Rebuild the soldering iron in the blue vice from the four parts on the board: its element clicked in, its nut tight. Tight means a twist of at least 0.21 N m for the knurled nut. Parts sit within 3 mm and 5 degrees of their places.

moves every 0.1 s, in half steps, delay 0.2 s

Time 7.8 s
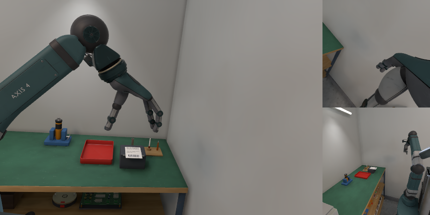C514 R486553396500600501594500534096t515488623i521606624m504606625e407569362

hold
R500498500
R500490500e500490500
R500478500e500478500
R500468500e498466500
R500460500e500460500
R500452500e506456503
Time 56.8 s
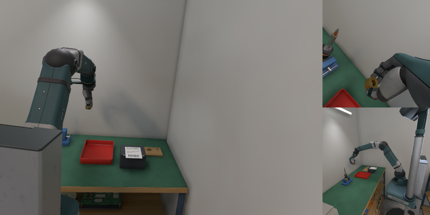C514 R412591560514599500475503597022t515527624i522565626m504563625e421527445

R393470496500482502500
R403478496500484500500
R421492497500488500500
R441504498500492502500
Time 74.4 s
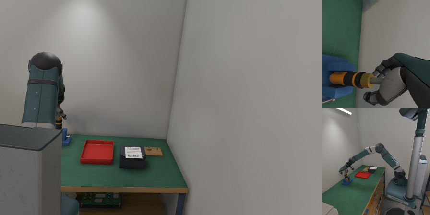C514 R376612565533585541421500562043t515517624i521575625m504576625e408531450

R477498470500496500500t503504500i500501500
R465496476500494500500t505506500
R485498459t506510500
R512500437t505514499
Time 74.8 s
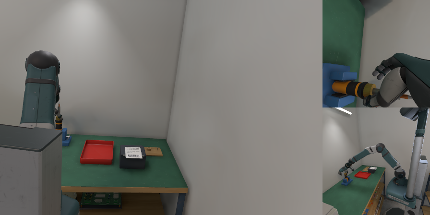C514 R372612560531585543419500559053t512508624i521576625m504577625e407530448

R541504446500504500500t501507499
R550506478500508500500t499500500
R534506518
R521500542498506500500t498497500m500498500
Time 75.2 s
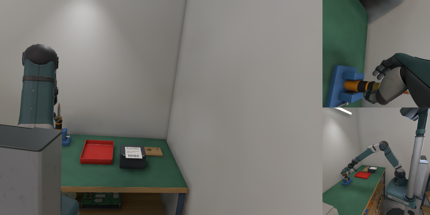C514 R375612550531585543419500559041t517520624i521576625m504577625e409525440

R537496543498508500500t499498500m499495500
R551494533500510500500m499494500
R526496539500506500500i499496500m500494500
R486500550500500500500i499490500
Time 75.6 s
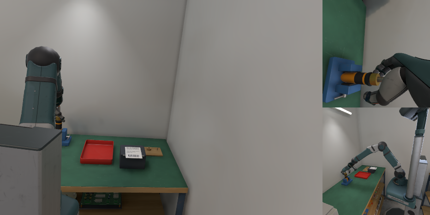C514 R380612557533585541422500562049t515517624i522583626m504579626e410527443

R454504543500494500500i499493500m500501500
R446502519500492500500i500499500
R465498488
R483500469502496500500
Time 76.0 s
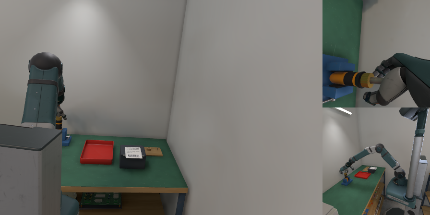C514 R376612565533585541421500562043t515517624i521575626m504575625e408531450

R475498469502494500500t503505500
R465498476500494500500
R485498459t505511500
R512500437t504514500
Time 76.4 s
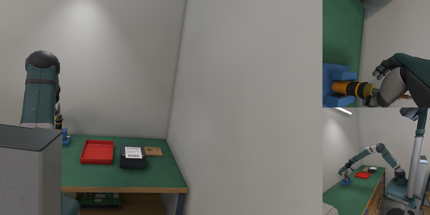C514 R371612560531585543419500558053t512508624i521576626m504576625e407530448

R541504446500504500500t502508500
R551508476500506500500t499500500
R534506518498506500500t498497500
R521498542498506500500
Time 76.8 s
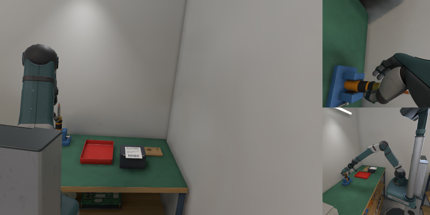C514 R375613550531585543419500559041t517521624i521576626m504576625e409525440

R539496545498508500500m499496500
R553494533500510500500m499494499
R526496539m500494499
R486500550500500500500i499490499m500498499
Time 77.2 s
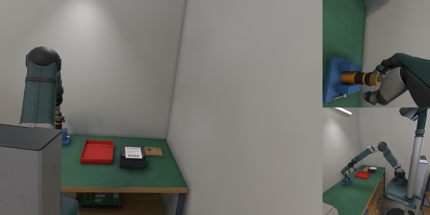C514 R380612557533585541422500562048t515518624i522583626m504579626e410527443

R453504541500494500500i500494499m500501500
R446504519500492500500i500499500
R465500488502494500500
R483498469502496500500t501501500
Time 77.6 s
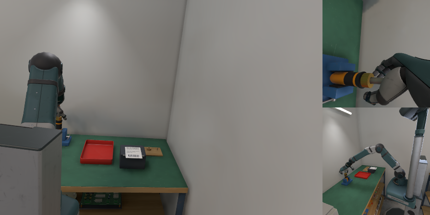C514 R376613565533585541421500562043t515517624i521575625m504575625e408531450

R475498469500494500500t503504500
R467498478500494500500t505506500
R492500474500498500500t506510499
R524500467500502500500t506515499
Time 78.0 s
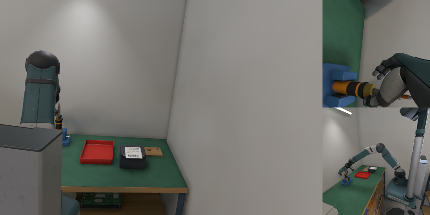C514 R371613560531585543419500558053t511508625i521576625m504576625e407530448

R535496488495500493500t503511499
R530494517492498488500t499501500
R516500523493498493500t498497501
R507500509
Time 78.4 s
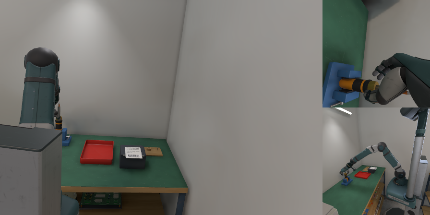C514 R375612557533585542418504558040t517521624i521576625m504576625e408528444

hold
R500498500500500500500
R500500500
Rt500506500i500495500m500495500
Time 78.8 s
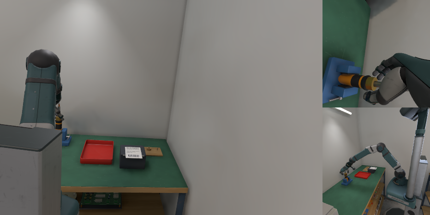C514 R376612559535585540418507557043t515518625i521576625m504576625e408529447

hold
Rt500506500i500495500
Rt500505500i500495500m500495500
Rt500505500i500495500
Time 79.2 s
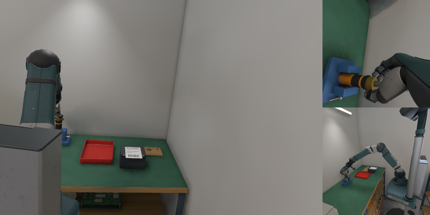C514 R376612559535585540418507557034t515522625i521572625m504572625e408529447

Rt500505500i500495500m500495500
Rt500501500i500499500m500495500
Rm500495500
Rm500498500
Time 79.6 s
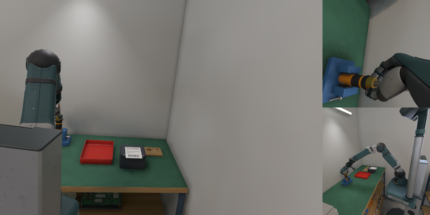C514 R376612559535585540418507557026t515526625i521568626m504567625e408529447

Rt500511497i500492498m500499499
Rt501519495i499488497m500497498
Rt501519495i499488497m501496498
R500500502498502500500i499488497m501495498
R499498504491510507500t502518495
R501498504484522513500t502519494
R503498507481528517500t502521493i500486496m500495498
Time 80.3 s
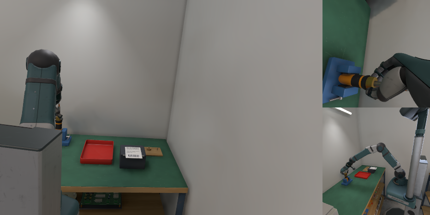C514 R376612559535585539418507557023t515527625i521567625m504565625e408529447

R503498507481530517500t502524492i499485495m500494498
R503498507481530517500t503525492i499485495
R505498507483532517500
R505498505487532520500
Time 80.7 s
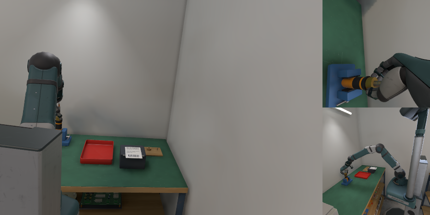C514 R376612559530593522429507570022t514528624i522566625m504564624e408532450

R505498505488534520500t505525491
R505498505489534518500
R505500505489534518500
R506500503491534519500
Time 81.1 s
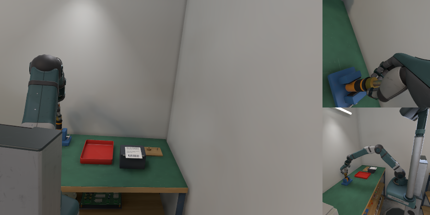C514 R376612559520598506446506584022t513528624i522565625m504564624e408534452

R508500503493534519500t507524492
R508500503495534519500
R508500503495534519500
R508500501494534521500
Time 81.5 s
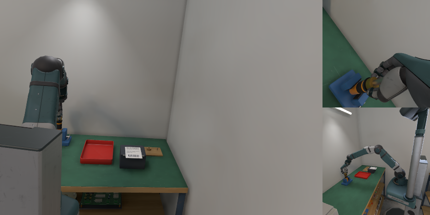C514 R377612559507600495467507594021t513528624i522565625m504564624e409534454

R506500501496534522500
R506500499498534522500
R506500499500534522500t508524492
R506502499500534522500
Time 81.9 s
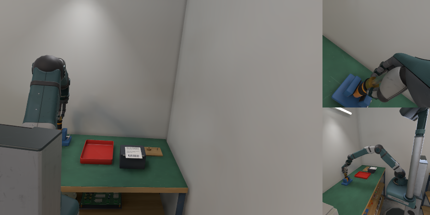C514 R377612559490599492491507599021t513528624i522565625m504564624e410534453

R506502499502532523500
R507502497504532523500
R507502497504530523500
R504502499502518514500
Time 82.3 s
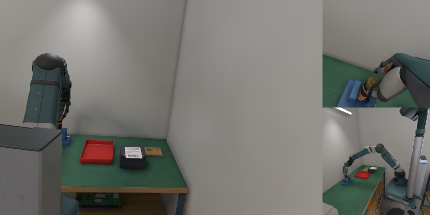C514 R377612559472596497513507599022t514528624i522566625m504564624e411532451

hold
hold
R500502500498498498500t507519495i499488497m500495499
R500502500497492493500t502506499i500496499m500498500
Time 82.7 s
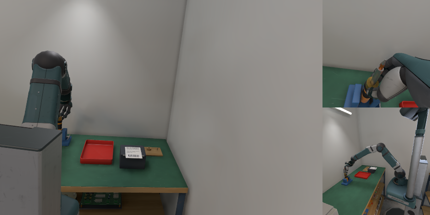C514 R378612559463593504526506596022t514528624i522565625m504564624e412530449

R498500502496488489500t500499500i500501500m500501500
R498500502496484487500t499497500i500503500m500504500
R496500501497478483500t500495500i500505500m500506500
R496500501497472479500t500491500i499508500m500509501
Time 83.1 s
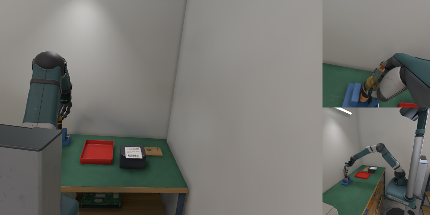C514 R378612559467594501521507598024t514527625i522567626m504564624e412531449

R495498503497470479500t501493500m500506501
R493498503499470480500t501497500i499503500
R494498501501468480500m500501500
R496498499501468480500
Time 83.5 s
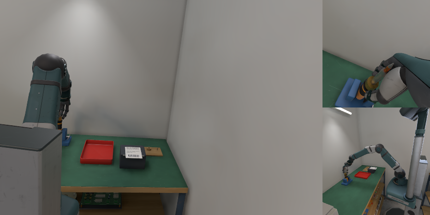C514 R378612559481598494503507600040t514519625i521574626m504573625e410533452

R496498499503468480500
R494500499503468480500
R494500499505468483500
R496500499505470483500
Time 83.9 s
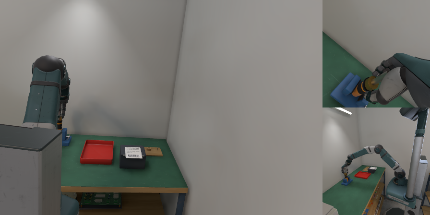C514 R377612559497600493481507598040t515519625i521575626m504574625e409534453

R496500499507470483500
R496500499507468481500
R496500497509468481500
R496500497511470484500
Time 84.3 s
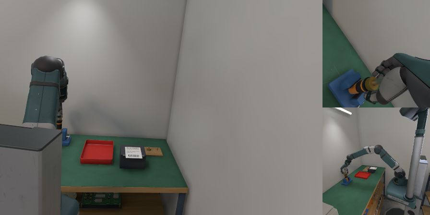C514 R377612560512599498460507591040t515519625i521575626m504574625e408534453

R497500495511470484500
R497500495513470482500
R497500495515470482500
R499500496515472482500
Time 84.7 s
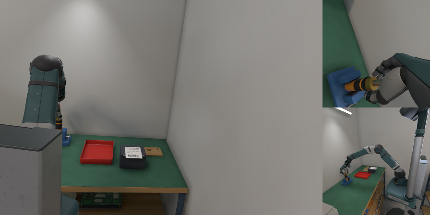C514 R377612559524597509441507581040t515519625i521575626m504574625e408533452

R499502496517472483500
R499502496517474485500
R499500496510484489500
hold
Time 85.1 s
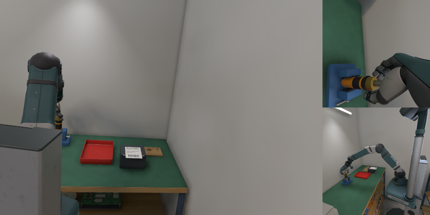C514 R376612559532591526426507567040t515519625i521575626m504574625e408531449

R500500500500500500500
hold
Rt500506500i500494500m500495500
hold
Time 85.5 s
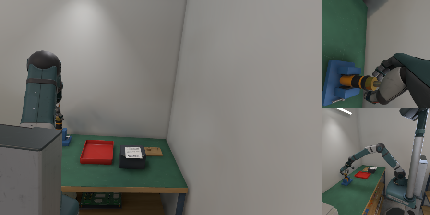C514 R376612559534588533422507562040t515519625i521575626m504574625e408530448

Rt500506500i500494500
Rt500505500i500494500m500495500
Rt500505500i500494500
Rt500500499i500499499m500496500
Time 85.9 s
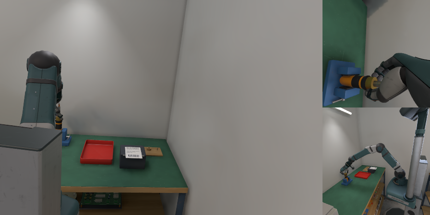C514 R376612559534588533422507562029t515525625i521569626m504569625e408530448

Rm500495500
hold
Rt500501500i500498500m500501500
Rt501510498i500493499m500499499
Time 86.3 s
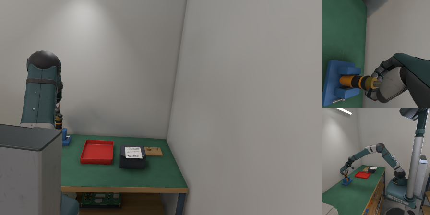C514 R376612559534588533422507562026t515525624i521568625m504564625e408530448

Rt502519496i500488497m500496498
Rt502523493i500484495m500492497
Rt501515496i500489497m500495498
R500500502495508505500t501515496i499488497
R502498502488516510500t501518495i499487496m500495498
R501498504486520512500t501516495i499488496m500496498
R501498504488522512500t502515496i499490497
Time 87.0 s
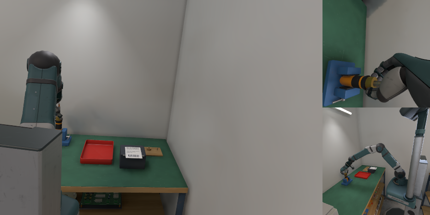C514 R376612559533589531423507563022t515528624i521566625m504563625e408530448

R503498505488522512500
R504498503488522512500t504517495
R504498503490522512500t504519495i500489497m500495499
R504498503492522513500t505521493i500487496m500494498
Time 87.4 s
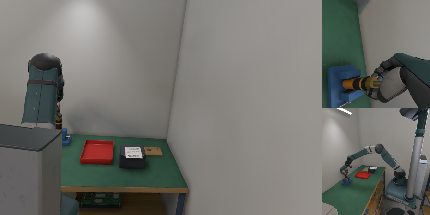C514 R376612559529594517433507574022t513527624i521566625m504563624e408532451

R504498503492524513500t506522493
R504498503492524513500
R504498503492524513500i498486496
R504498503494524513500
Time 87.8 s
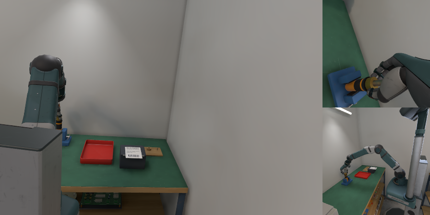C514 R377612559521597506445507583021t512528624i522565625m504563624e408534452

R506500503494524513500
R506500503494524513500t509522493
R506500503494524513500
R506500501496524513500
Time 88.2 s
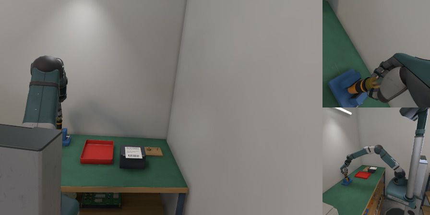C514 R377612559512599498459507591021t511528624i522565625m504563624e408534453

R506500501496524513500
R506500501498524514500
R506500501498524514500t511522493
R506500501497524516500
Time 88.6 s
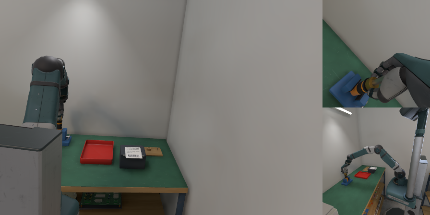C514 R377612559501600493475507597021t511528624i522565625m504563624e409534454

R506500501497526516500
R504500499497524516500
R504500499500524514500
R504502499500522514500
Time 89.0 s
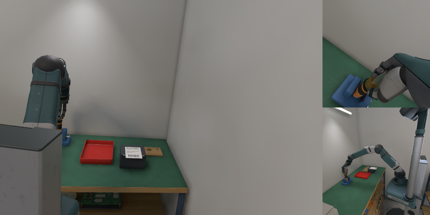C514 R377612559489599492491507599021t512528624i522565625m504563624e410534453

R502500500500514510500t512522493i498486495m501495499
R502500500
hold
hold
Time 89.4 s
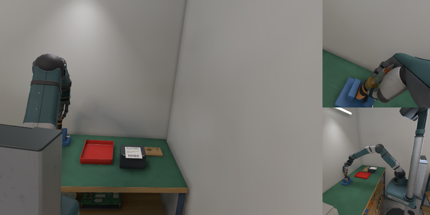C514 R377612559479598494505507600021t512528624i522565625m503563624e410532452

hold
R498500502499496496500t509519494i499487496m500497499
R498500502499490492500t504508498i500495498m500499499
R496500501500486490500t499499500i500501500m500501500
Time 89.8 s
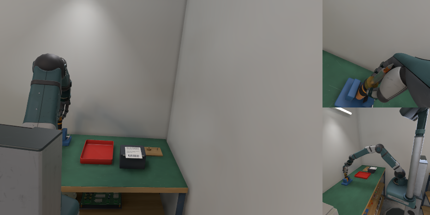C514 R378612559479598495505507600021t514528624i521566625m504562624e411532451

R496500501500486490500t500497500i500503500m500503500
R496500501500486490500t500496500i500505500m500505501
R498500500502486490500t501487500i500514500m500514501
R498498500501488492500t501478500i500521500m500524501
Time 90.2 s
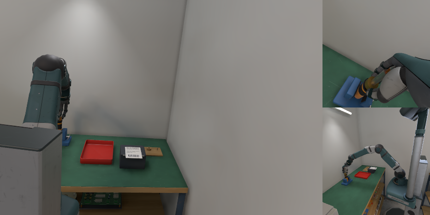C514 R377612560486599493497507600025t513526624i521568625m504563624e410533453

R498492500501492494500t501482500
R500472500i500509500
R500450498500498498500t501497500
R500428500
